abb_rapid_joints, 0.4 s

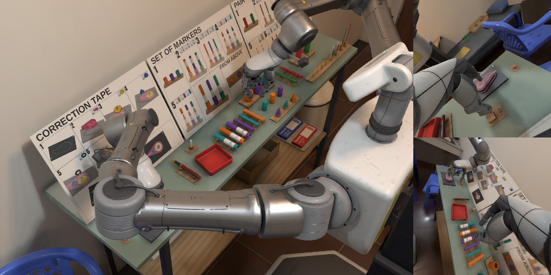R joints 85 72 -59 128 -92 64 -145, 452 -105 215, 0 0 -100, 70 71 0, 7, tips 16 33 134, 17 67 135, 7 47 80, -11 43 71. L joints 81 64 -84 105 120 -102 -132, 521 310 44, 0 0 -100, 99 -15 0, 46, tips 12 -8 134, 16 -94 136, 7 -47 80, -11 -43 71. Torso joints 592. Base. Camera -103 799 1123, 44 -53 -72, -77 -64 0
T_ROB_R: MoveAbsJ [84.5,72.2,-59.4,128.1,-91.7,64.2,-145.5], vmax, fine, tool0;
T_ROB_R: g_MoveTo 7.5;
T_ROB_R: Set_thumb [15.7,33.4,133.9];
T_ROB_R: Set_index [16.8,67.2,135.3];
T_ROB_R: Set_middle [7.1,46.9,80.3];
T_ROB_R: Set_ring [-10.9,43.2,71.4];
T_ROB_L: MoveAbsJ [80.9,64.0,-83.8,104.9,120.2,-101.7,-132.4], vmax, fine, tool0;
T_ROB_L: g_MoveTo 46.0;
T_ROB_L: Set_thumb [11.6,-8.2,134.2];
T_ROB_L: Set_index [16.3,-93.7,135.8];
T_ROB_L: Set_middle [6.6,-47.0,80.2];
T_ROB_L: Set_ring [-10.6,-43.3,70.9];
Set_torso [592.4];
Set_base [0.0,0.0,0.0];

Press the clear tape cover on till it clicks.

T_ROB_R: MoveAbsJ [84.5,72.1,-59.5,127.9,-91.7,64.3,-145.6], vmax, fine, tool0;
T_ROB_R: Set_thumb [15.9,33.2,133.9];
T_ROB_R: Set_index [15.9,67.2,135.4];
T_ROB_R: Set_middle [7.0,46.8,80.3];
T_ROB_R: Set_ring [-10.9,43.2,71.5];
T_ROB_L: MoveAbsJ [79.9,63.3,-84.0,104.3,119.2,-101.0,-132.8], vmax, fine, tool0;
T_ROB_L: g_MoveTo 45.8;
T_ROB_L: Set_thumb [11.4,-8.3,134.2];
T_ROB_L: Set_index [16.3,-93.9,135.8];
T_ROB_L: Set_middle [6.6,-47.0,80.3];
T_ROB_L: Set_ring [-10.6,-43.3,70.6];
Set_base [0.0,0.1,0.0];
